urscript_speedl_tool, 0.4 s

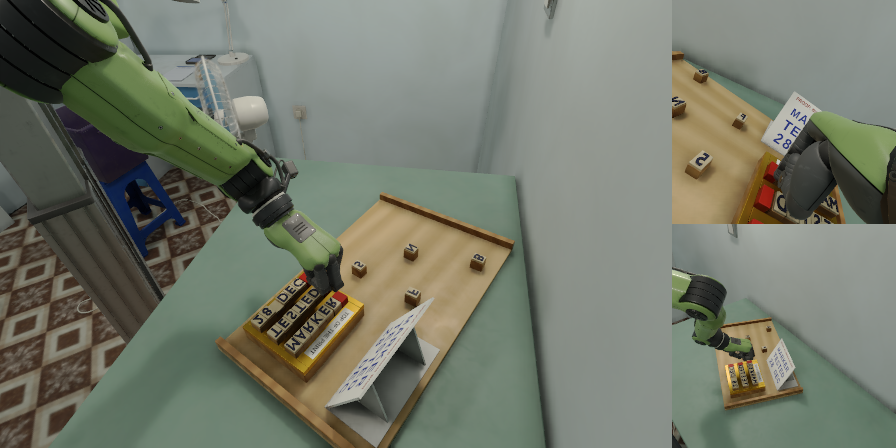R -50 467 402, 12 99 -10, 75 -16 -64, 0, tips 21 43 80, 18 44 123, 6 44 75, -10 40 66. Base. Camera 1361, -5 64 76, 100 8 0

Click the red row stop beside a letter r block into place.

speedl(in_tool([0.002, 0.018, 0.027, 0.01, 0.00, 0.02]), a=5)
rq_move(255)
set_thumb([0.000, 0.000, 0.000])
set_index([0.000, 0.000, 0.000])
set_middle([0.000, 0.000, 0.000])
set_ring([0.000, 0.000, 0.000])
set_base([0.000, 0.000, 0.000])
